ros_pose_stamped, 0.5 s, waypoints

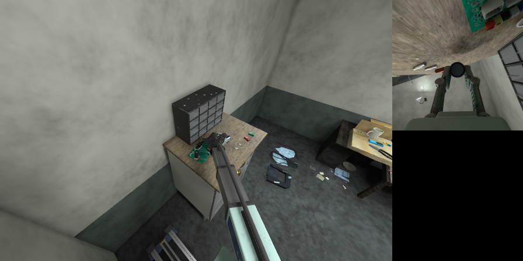R 703 558 52, 81 3 -59, 16 95 27, 28. Camera 16 226 809, 54 50 -68, 68 -73 0
pose: {position: {x: 0.7029, y: 0.5576, z: 0.0522}, orientation: {x: 0.133, y: 0.882, z: 0.084, w: 0.444}}
gripper: {position: 0.0285}

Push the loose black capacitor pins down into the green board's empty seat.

pose: {position: {x: 0.6186, y: 0.5934, z: 0.0876}, orientation: {x: 0.537, y: 0.742, z: 0.197, w: 0.351}}
gripper: {position: 0.0000}
